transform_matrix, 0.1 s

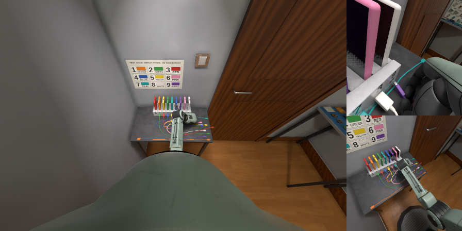R 664 -121 777, 25 7 -96, 22 -98 -2, 0, tips 22 47 128, 24 72 130, 8 52 87, -13 48 77. Base. Camera 102 1 1644, 58 1 -82, 2 -100 0
matrix: 0.942 0.220 0.253 0.664 0.207 -0.975 0.075 -0.121 0.263 -0.018 -0.965 0.777; gripper: 0.000; thumb: 0.022 0.047 0.128; index: 0.024 0.072 0.130; middle: 0.008 0.052 0.087; ring: -0.013 0.048 0.077
base: 0.000 0.000 0.000

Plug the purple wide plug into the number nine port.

matrix: 0.942 0.221 0.252 0.663 0.208 -0.975 0.076 -0.121 0.263 -0.019 -0.965 0.779; thumb: 0.023 0.050 0.127; index: 0.025 0.068 0.129; middle: 0.008 0.052 0.083; ring: -0.013 0.048 0.074
